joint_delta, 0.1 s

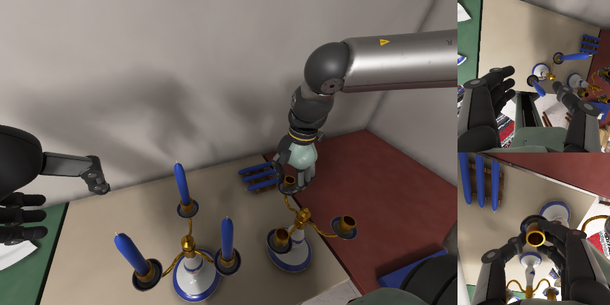R joints 145 55 -134 129 -75 25 -45, 411 -298 210, -1 1 -100, -94 -35 0, 24, tips 0 -18 144, 23 15 145, 0 23 147, -23 11 144. L joints 156 43 -95 136 -73 43 -70, 351 120 401, 32 -13 -94, 9 -98 17, 64, tips 0 42 145, 23 -40 147, 0 -40 147, -23 -40 147. Torso joints 685. Base. Camera 133 -29 620, 71 -25 -66, -34 -94 0

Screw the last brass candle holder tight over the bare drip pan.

R487508516496488495769485t500512495i500496498m500486495r500500500 L500500500499500501500501t500500500i500500500m500500500r500501500 B500500500
